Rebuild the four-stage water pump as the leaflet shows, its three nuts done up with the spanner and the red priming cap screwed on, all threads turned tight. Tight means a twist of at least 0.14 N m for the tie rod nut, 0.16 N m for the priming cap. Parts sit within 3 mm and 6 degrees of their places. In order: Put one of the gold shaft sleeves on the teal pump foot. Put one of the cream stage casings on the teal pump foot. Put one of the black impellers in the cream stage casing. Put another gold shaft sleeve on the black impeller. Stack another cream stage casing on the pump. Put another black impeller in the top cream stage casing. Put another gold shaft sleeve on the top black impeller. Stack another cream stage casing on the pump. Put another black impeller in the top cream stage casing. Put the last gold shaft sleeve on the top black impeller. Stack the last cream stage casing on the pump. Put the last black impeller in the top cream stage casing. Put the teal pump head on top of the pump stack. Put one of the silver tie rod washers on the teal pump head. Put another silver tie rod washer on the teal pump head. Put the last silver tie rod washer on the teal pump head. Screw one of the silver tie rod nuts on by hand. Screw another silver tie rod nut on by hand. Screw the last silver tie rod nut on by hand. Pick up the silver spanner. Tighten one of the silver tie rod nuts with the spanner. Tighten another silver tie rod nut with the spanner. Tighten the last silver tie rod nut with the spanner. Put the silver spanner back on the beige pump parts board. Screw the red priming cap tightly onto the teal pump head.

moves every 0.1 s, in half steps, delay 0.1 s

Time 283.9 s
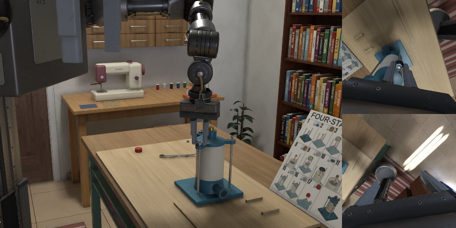C515 R477514369500600500479500402110e414437362 L521596522502600501405501531022e521496573

hold
L500502500
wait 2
L500502500498502500500
L500502500500516500500
L500502500500528500500
L500502500500524500500
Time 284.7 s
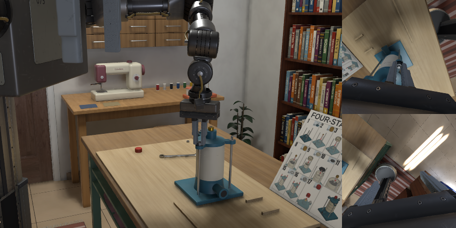C515 R477514370500600500479500402110e414437362 L521596522501600500406501534013e521496573

hold
hold
hold
L500502500500500500511
hold
hold
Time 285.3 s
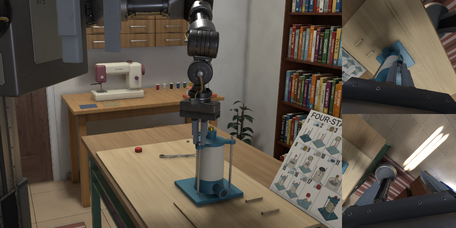C515 R477514370500600500479500402110e414437362 L521596522501600500410501544013e521496573

hold
hold
hold
L500490500
L500468500
L500444506500498500500
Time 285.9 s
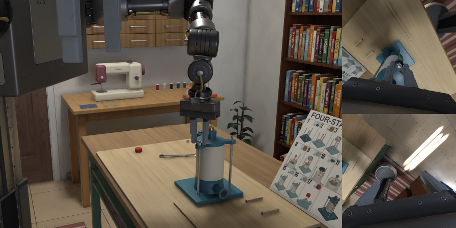C515 R477514370500600500479500402110e414437362 L521595522501600500410501544024e520495573

L500426516500494500500
L497432538502488502500e481438544
L497460566500480502500e475456566
L497494592500472502500
L499522604500468500500
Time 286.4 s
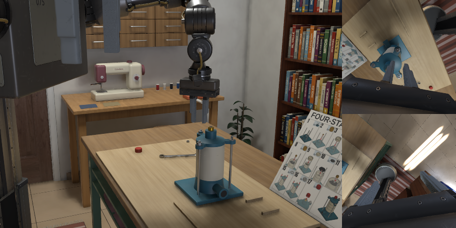C515 R477514369500600501479501402110e414438362 L521581533501600501405501531024e516484587

L499540606500466500500
L496546608500466502500
L498544608500464500500
L496544608500466500500
L496546608500464500500e441536591
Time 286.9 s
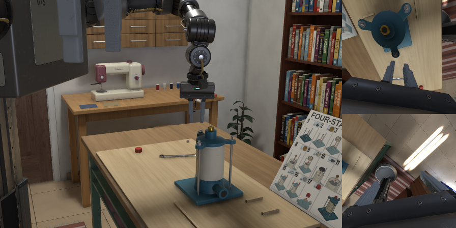C515 R477514369500600500479500402110e414438362 L520591561500600500400500502024e505493611

L496546610500464500500e437540583
L498546610500466500500e435530577
L498544610500466500500e435526567
Re498496504 L498544608500466500500e433530563
L496544606500466500500e431528557
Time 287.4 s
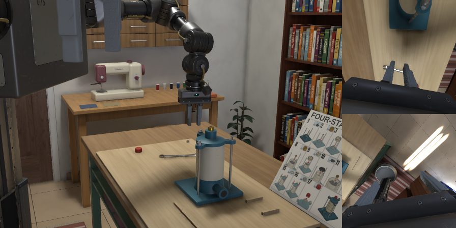C515 R477514370500600500479500402110e414438362 L520601585499600500403499475024e493500626

L496544608500464498500
L496546608500464498500
L496546608502466500500
L498544608502466500500
L498544610500464500500
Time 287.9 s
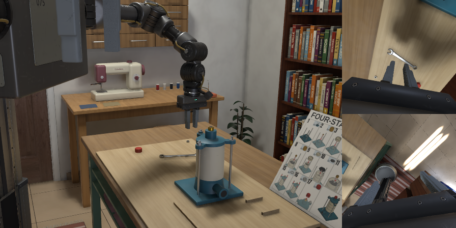C515 R477514370501600500479500402110e414438362 L519612612499600500415499447024e479506637

L498544608500464498500
L498546610500466498500
L498546608500466498500
L496544606500466500500
L499542602502466500500
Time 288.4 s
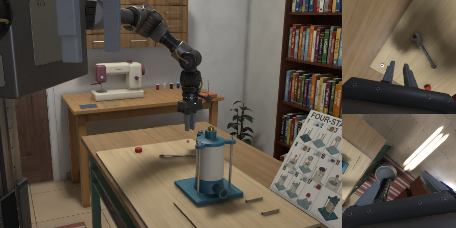C515 R477514370501600500479500402110e414438362 L519623640500600499435499424024e474511640

L499540584502472498500
L499542566502478498500
L499540542500486500500
L500534520500492500500
L500524506
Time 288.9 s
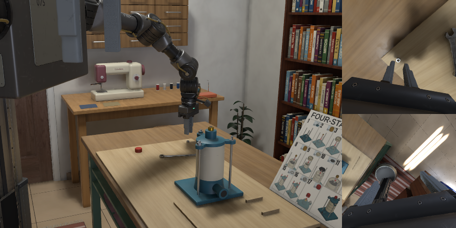C515 R477514370500600500479500402110e414438362 L518633657500600499452499412024e478521636

L500514500
hold
hold
hold
L500508500500504500500
L500516502500510500500
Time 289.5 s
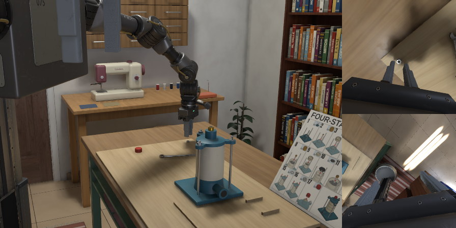C515 R477514370500600500479500402110e414438362 L518634657500600500452500412024e478522635

L498528502500512500500
L498536502500512500500
L500534500
L500524500
hold
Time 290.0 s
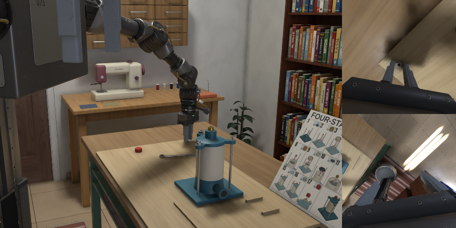C515 R477514370500600500479500402110e414438362 L518641657500600499445499416024e480527632

L500506500
hold
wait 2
L500502500500500500487
hold
hold
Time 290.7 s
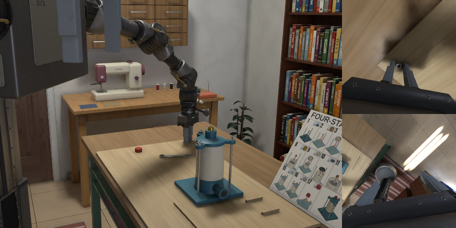C515 R477514370500600500479500402110e414438362 L518642657500600500445500416024e480528632

hold
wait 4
L502492498
L502472492500498500500
L506460478500492500500
L511462456500484500500
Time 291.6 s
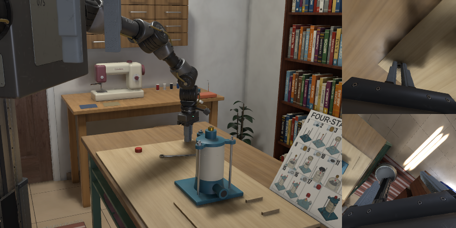C515 R477514370500600500479500402110e414438362 L518639657500600500445500416013e480525633

L517464430500476500500
L521462410500468500500
L525458396500464500500
L526456390500462502500
L528456390500460502500
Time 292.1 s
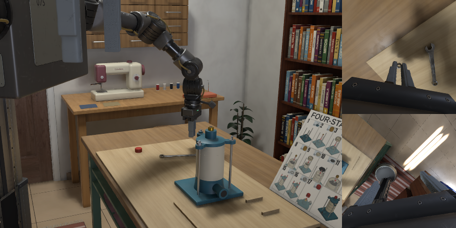C515 R477514370500600500479500402110e414438362 L523628636501600500468500405013e478516637

L528458390500460500500
L526458388500460500500
L526458388498462502500e534482476
L528456388498462502500e544482469
L526456390500460502500
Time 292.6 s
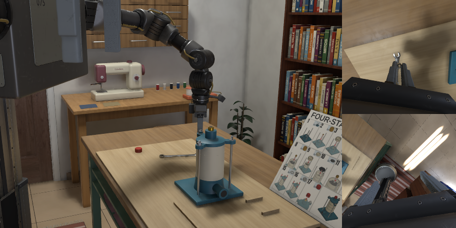C515 R477514370500600500479500402110e414438363 L529616609500600500502500400013e486513631

L526456388500460500500
L526456388500460500500
L528456390500460500500
L526456390500460502500
L526456388500460502500e559472431
